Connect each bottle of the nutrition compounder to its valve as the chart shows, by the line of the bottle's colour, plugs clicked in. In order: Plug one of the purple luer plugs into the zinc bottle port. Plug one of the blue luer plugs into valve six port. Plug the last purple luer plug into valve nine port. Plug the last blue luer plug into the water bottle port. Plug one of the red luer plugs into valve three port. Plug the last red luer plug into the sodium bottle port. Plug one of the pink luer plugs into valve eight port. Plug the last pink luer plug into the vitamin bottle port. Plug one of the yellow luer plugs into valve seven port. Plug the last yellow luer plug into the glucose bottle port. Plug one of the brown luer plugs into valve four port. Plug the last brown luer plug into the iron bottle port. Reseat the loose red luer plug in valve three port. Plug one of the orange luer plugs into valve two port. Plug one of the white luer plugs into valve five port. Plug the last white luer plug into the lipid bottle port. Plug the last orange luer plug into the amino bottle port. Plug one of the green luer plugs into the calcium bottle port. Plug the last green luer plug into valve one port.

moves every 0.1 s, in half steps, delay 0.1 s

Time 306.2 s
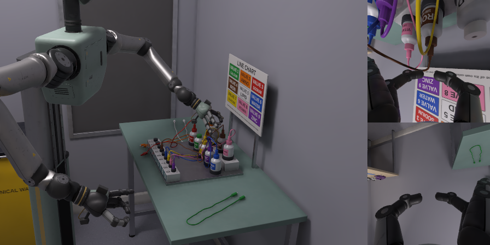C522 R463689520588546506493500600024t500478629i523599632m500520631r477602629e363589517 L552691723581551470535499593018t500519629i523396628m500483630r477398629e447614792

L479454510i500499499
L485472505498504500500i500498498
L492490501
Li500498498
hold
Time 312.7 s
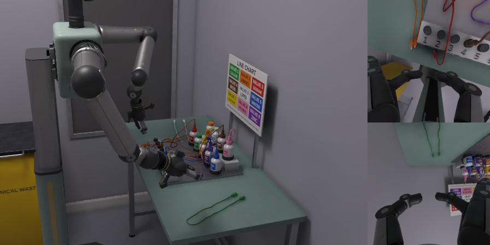C522 R517689592575546547447500585024t500478629i523599632m500520631r477602629e430588543 L451713731511597521550513415023t500521629i523399630m500481630r477398629e457598774

L469576485500504498500
L504572501e489560504
L539568515500502500500e477558528
L552562519e469558542
L546554518e466558536
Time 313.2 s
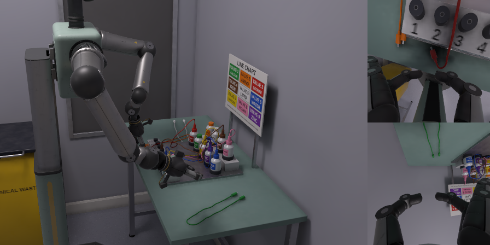C522 R517689592575546547447500585024t500478629i523599632m500520631r477602629e430589543 L451733730512597521549513414023t500521629i523399630m500481630r477398629e455616771

L531546513e470550526
L513536506e481536509
L502524502e492520499
L500518500e498510498
L498512500
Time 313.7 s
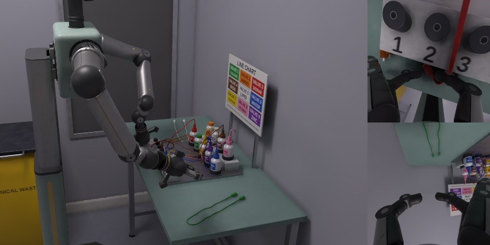C522 R517689592575546547447500585024t500478629i523599632m500520631r477602629e430588543 L457744733512597521549513414023t500521629i523399630m500481630r477398629e449628776

L496510503
hold
hold
hold
hold
